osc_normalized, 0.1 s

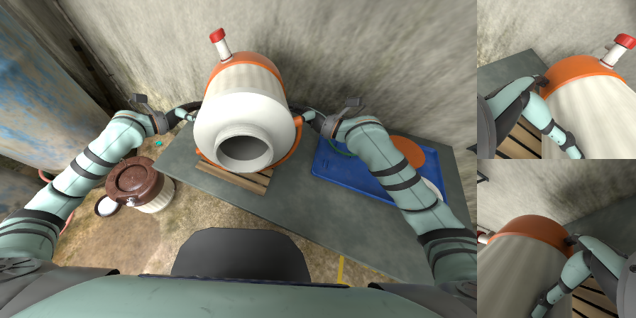R 487 -111 1005, 5 100 -2, 90 -5 -43, 81, tips 13 -32 88, 18 110 89, 4 112 90. L 486 116 1003, 5 -100 -3, -91 -6 42, 81, tips 13 32 88, 18 -110 89, 4 -112 90. Base. Camera 139 3 1339, 50 3 -87, 4 -100 -1

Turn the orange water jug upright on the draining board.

[0.000, 0.000, 0.000, -0.002, 0.175, 0.005, -0.99, 0.000, 0.000, 0.000, 0.000, 0.000, 0.000, 0.000, 0.000, 0.000, -0.001, 0.000, -0.002, 0.001, 0.173, -0.004, -1.00, 0.000, 0.000, 0.000, 0.000, 0.000, 0.000, 0.001, 0.006, 0.003, 0.000, 0.000, 0.000]
